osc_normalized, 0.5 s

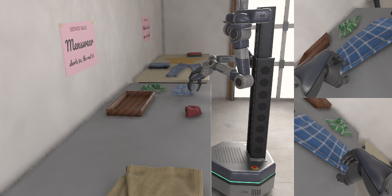R 350 -237 797, 12 0 -99, 99 -2 12, 35, tips 15 22 124, 21 72 125, 4 72 125, -13 73 122, -27 75 109. L 359 -11 797, 12 -1 -99, -99 6 -12, 35, tips 15 -22 124, 21 -72 125, 4 -72 125, -13 -72 122, -28 -75 109. Base. Camera 389 1973 1357, 16 -94 -30, -99 -15 -5

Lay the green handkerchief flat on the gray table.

[-0.052, 0.000, 0.116, 0.004, 0.075, 0.000, 0.22, -0.001, -0.007, 0.000, 0.000, 0.006, 0.000, 0.000, 0.007, 0.000, 0.000, 0.000, 0.000, 0.000, 0.008, 0.000, -0.047, 0.002, 0.115, -0.002, 0.070, -0.002, 0.23, 0.000, 0.000, 0.000, 0.000, -0.007, 0.000, 0.000, -0.007, 0.000, 0.000, -0.006, 0.000, 0.000, -0.006, 0.000, 0.000, 0.000, 0.000]
